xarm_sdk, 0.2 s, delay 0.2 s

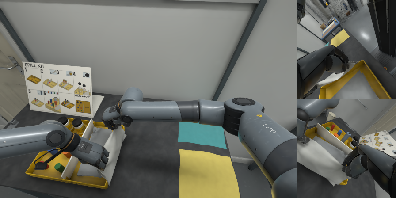R 519 130 125, 1 1 -100, 23 97 1, 0, tips 17 38 122, 24 51 124, 6 47 124, -13 48 121. L 350 179 122, 0 0 -100, 22 98 0, 0, tips 18 -52 121, 25 -67 123, 6 -57 125, -14 -58 121. Base. Head -5 46. Camera 131 -7 704, 69 -6 -72, -8 -100 0
right.set_servo_cartesian([519.3, 129.7, 124.6, 179.4, 0.2, 166.9])
right.set_gripper_position(0)
right.move_thumb(17.4, 37.9, 121.5)
right.move_index(23.9, 51.1, 123.7)
right.move_middle(5.6, 46.8, 124.2)
right.move_ring(-12.6, 47.7, 121.0)
left.set_servo_cartesian([349.7, 179.3, 122.2, -179.9, 0.3, 167.6])
left.set_gripper_position(0)
left.move_thumb(17.8, -51.9, 120.7)
left.move_index(25.4, -67.1, 123.5)
left.move_middle(5.6, -56.6, 125.0)
left.move_ring(-13.6, -58.2, 120.6)
base.move(0.0, 0.0, 0.0)
head.move(-4.7, 45.9)

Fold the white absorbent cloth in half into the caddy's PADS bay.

right.set_servo_cartesian([528.5, 168.1, 107.9, 179.2, 0.3, 166.9])
right.move_thumb(20.5, 63.8, 109.5)
right.move_index(22.9, 35.4, 116.3)
right.move_middle(5.6, 38.1, 119.0)
right.move_ring(-13.0, 48.1, 121.0)
left.set_servo_cartesian([358.6, 217.9, 105.5, -180.0, 0.2, 167.5])
left.move_thumb(19.9, -69.0, 111.4)
left.move_index(24.3, -57.8, 120.7)
left.move_middle(5.6, -47.4, 120.8)
left.move_ring(-13.7, -58.2, 120.6)
head.move(-4.8, 45.9)
